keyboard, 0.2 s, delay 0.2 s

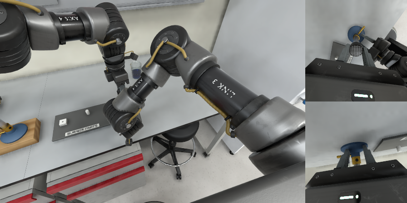R -130 550 402, -25 70 67, -94 1 -35, 40. L -134 408 439, 0 100 1, 49 1 -87, 38. Camera 575, 0 73 68, 100 0 0

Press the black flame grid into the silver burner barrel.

L> z20
